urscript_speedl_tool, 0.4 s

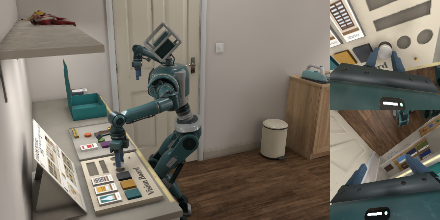R -209 563 2418, 0 100 0, -7 0 -100, 110. L -218 708 1327, 1 100 -1, 15 1 99, 37. Base. Camera 767, -1 33 95, 100 2 0

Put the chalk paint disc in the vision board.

speedl(in_tool([0.000, 0.000, 0.000, 0.00, 0.00, 0.00]), a=5) # right
rq_move(0) # right
speedl(in_tool([0.002, 0.000, 0.024, 0.00, 0.00, 0.00]), a=5) # left
rq_move(187) # left
set_base([0.000, 0.000, 0.000])
